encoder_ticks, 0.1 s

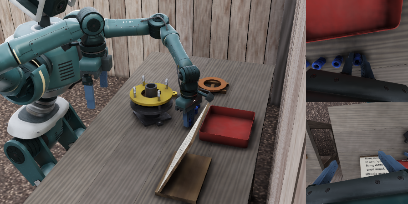R joints 152 55 -122 101 -54 105 -148, 377 -298 349, -1 -1 -100, -16 99 -1, 110. L joints 94 23 -111 77 -82 72 31, 533 115 20, 0 0 -100, -38 -93 0, 20. Torso joints 381. Base. Camera 861 -1167 898, -30 81 -51, 94 33 -3
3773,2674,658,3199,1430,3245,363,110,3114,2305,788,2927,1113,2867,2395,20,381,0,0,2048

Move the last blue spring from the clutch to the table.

3773,2674,658,3199,1429,3245,363,110,3109,2304,786,2924,1110,2863,2395,0,382,0,0,2048
